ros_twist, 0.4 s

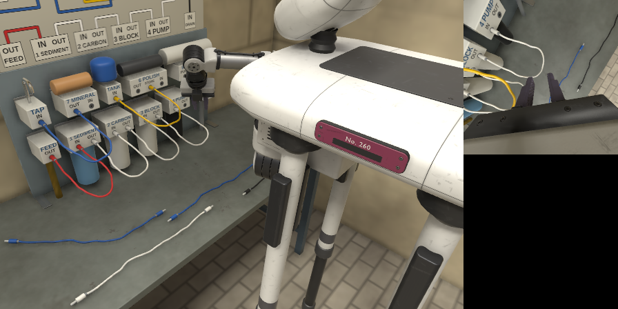R 676 -144 313, 25 -35 -90, -77 -64 4, 28. Base. Camera -154 637 855, 54 -63 -55, -74 -67 3

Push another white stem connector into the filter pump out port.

twist: {linear: {x: -0.149, y: 0.132, z: -0.188}, angular: {x: -0.02, y: 0.03, z: -0.54}}
gripper: {position: 0.028}
cmd_vel: {linear: {x: 0.000, y: 0.000}, angular: {z: 0.000}}
